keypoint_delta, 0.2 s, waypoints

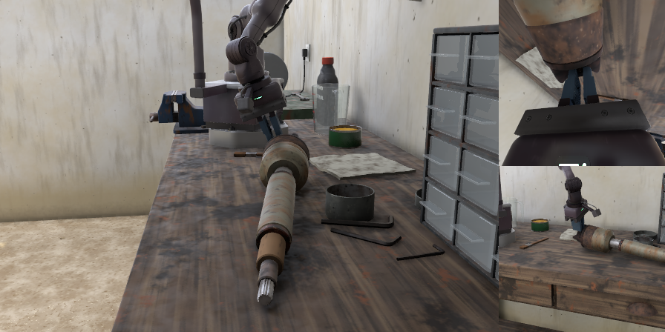R 47 192 1013, 35 94 5, -93 34 11, 9. Camera 1169, -1 25 97, 100 2 0

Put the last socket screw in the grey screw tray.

R515496498462515505477504503
